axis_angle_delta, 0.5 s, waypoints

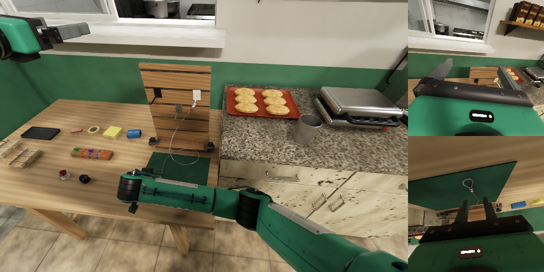R 551 189 52, 66 -10 -74, 15 99 0, 34. L 583 297 592, 94 -33 -7, -33 -94 -3, 110. Camera 137 0 677, 72 -3 -69, -4 -100 0

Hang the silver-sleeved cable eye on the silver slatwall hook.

right position: 1.1 -0.9 -3.4; rotation: -0.05 0.05 1.00 3.7; gripper: 2.6
left position: 0.0 0.0 0.0; rotation: 0.73 -0.67 0.10 0.1
